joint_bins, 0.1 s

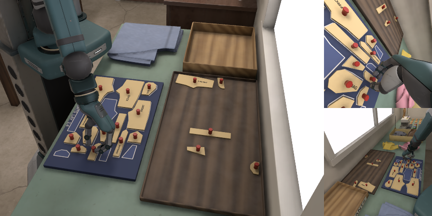R joints 21 19 130 2 -47, 470 -176 42, -13 -42 -90, 93 27 -26, 18, tips 15 30 124, 24 63 125, 7 64 125. Torso joints 556. Base. Camera 1023 -493 738, -50 55 -67, 74 67 0

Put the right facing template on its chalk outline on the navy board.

128 124 127 133 128 49 128 128 128 128 128 128 128 128 128 128 128 128 128
